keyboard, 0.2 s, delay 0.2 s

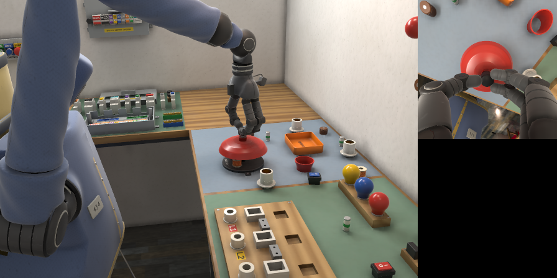R 84 458 1101, 0 100 -1, 50 -1 -86, 15, tips 0 -22 158, 15 15 160, -15 17 161. Base. Camera 571, -2 40 92, 100 4 0

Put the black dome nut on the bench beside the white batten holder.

> r9 s2 x15
